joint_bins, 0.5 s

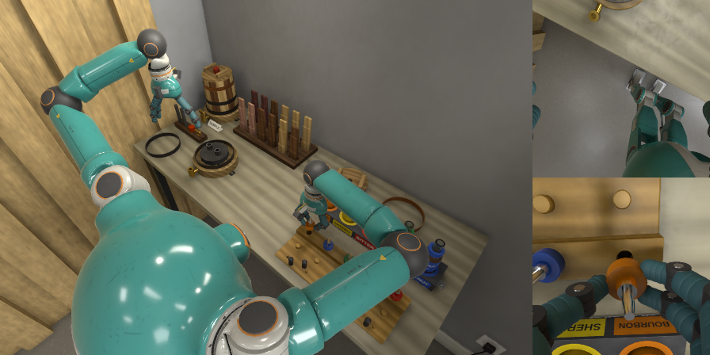R joints 92 41 -75 100 86 -85 -11, 442 -45 897, 0 0 -100, 1 100 0, 21, tips 0 -17 144, 12 22 146, -12 20 146. L joints 123 111 -79 116 -60 110 -29, 306 398 1173, 0 0 -100, 42 -91 0, 126, tips 0 75 145, 12 -74 147, -12 -74 147. Torso joints 467. Base. Camera -46 -370 1726, 47 51 -72, 70 -72 -5

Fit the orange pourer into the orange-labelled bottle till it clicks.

156 122 149 81 154 102 94 11 128 131 126 128 126 126 128 125 127 128 128 128 128 128 128 128 255 128 128 128 128 128 128 128 128 128 128 128 128 128
